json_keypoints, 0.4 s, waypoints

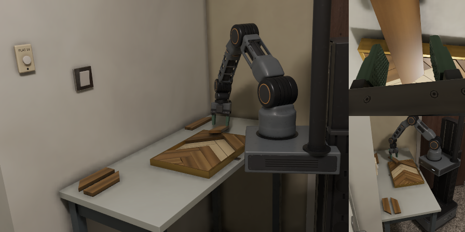R 312 -369 63, 7 16 -99, -99 13 -5, 58. Base. Camera 145 1382 602, 22 -94 -27, -98 -21 -7
{"arm": {"points": [304.3, -387.8, 181.2, 351.2, -374.2, 64.8, 273.7, -364.0, 61.1]}, "base": [0.0, 0.0, 0.000]}

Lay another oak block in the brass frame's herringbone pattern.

{"arm": {"points": [305.0, -397.7, 179.6, 352.8, -383.1, 63.7, 275.5, -370.8, 59.9]}}
